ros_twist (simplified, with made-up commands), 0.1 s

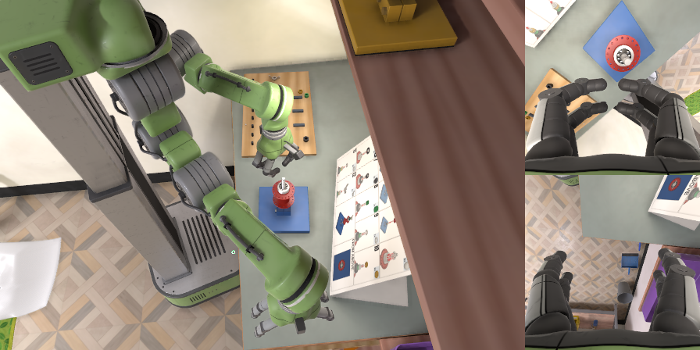R 192 -623 262, 0 1 -100, 98 -18 -1, 126, tips 18 -74 147, 18 74 147, -18 74 147, -18 -74 147. L 324 -231 191, 1 0 -100, -93 -37 0, 14, tips 19 14 131, 18 -15 131, -18 -14 130, -18 14 130. Base. Camera 110 -768 1062, 16 51 -85, 92 -38 -5

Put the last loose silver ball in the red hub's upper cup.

right_twist: {linear: {x: 0.000, y: 0.000, z: 0.000}, angular: {x: 0.00, y: 0.00, z: 0.00}}
right_gripper: {position: 0.126}
right_thumb: {thumb_x: 0.000, thumb_y: 0.000, thumb_z: 0.000}
right_index: {index_x: 0.000, index_y: 0.000, index_z: 0.000}
right_middle: {middle_x: 0.000, middle_y: 0.000, middle_z: 0.000}
right_ring: {ring_x: 0.000, ring_y: 0.000, ring_z: 0.000}
left_twist: {linear: {x: 0.001, y: 0.271, z: -0.072}, angular: {x: 0.02, y: 0.01, z: 0.58}}
left_gripper: {position: 0.013}
left_thumb: {thumb_x: 0.000, thumb_y: 0.000, thumb_z: 0.000}
left_index: {index_x: 0.000, index_y: 0.000, index_z: 0.000}
left_middle: {middle_x: 0.000, middle_y: 0.000, middle_z: 0.000}
left_ring: {ring_x: 0.000, ring_y: 0.000, ring_z: 0.000}
cmd_vel: {linear: {x: 0.000, y: 0.000}, angular: {z: 0.00}}
